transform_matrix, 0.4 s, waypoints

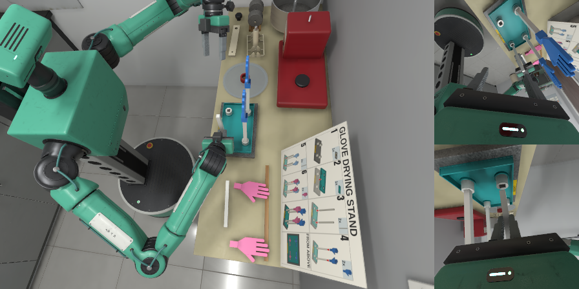R 552 -8 939, 4 81 -59, -100 2 -4, 12. L 533 205 1144, -6 -55 -83, 72 -60 35, 81. Base. Camera 662 -399 1739, -15 39 -91, 99 7 -13
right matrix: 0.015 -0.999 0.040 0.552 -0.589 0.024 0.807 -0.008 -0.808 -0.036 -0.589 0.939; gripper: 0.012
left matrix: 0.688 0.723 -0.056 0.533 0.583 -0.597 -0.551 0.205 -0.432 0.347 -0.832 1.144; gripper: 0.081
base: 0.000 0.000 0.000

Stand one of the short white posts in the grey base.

right matrix: -0.034 -0.999 0.042 0.554 -0.580 0.054 0.813 -0.004 -0.814 0.003 -0.581 0.933; gripper: 0.000
left matrix: 0.691 0.721 -0.055 0.532 0.583 -0.600 -0.549 0.205 -0.429 0.347 -0.834 1.143
